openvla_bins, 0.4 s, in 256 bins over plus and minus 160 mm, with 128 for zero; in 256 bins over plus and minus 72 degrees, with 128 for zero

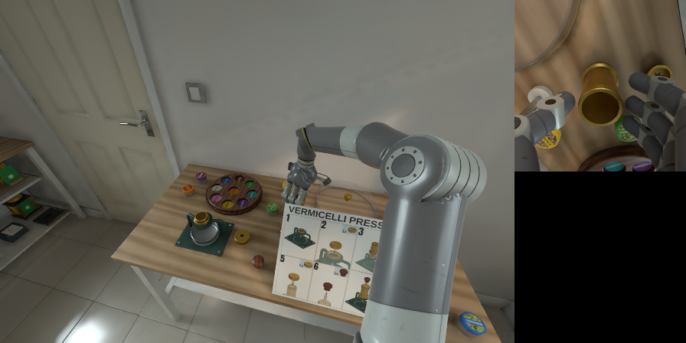R 173 110 863, 0 79 62, -64 48 -60, 61, tips 0 -43 176, 30 41 178, 0 41 178, -30 41 178. Base. Camera 724, 0 -78 -62

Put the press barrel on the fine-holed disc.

128 133 132 128 128 128 101 128 128 128 128 128 128 128 128 128 128 128 128 128 128 128
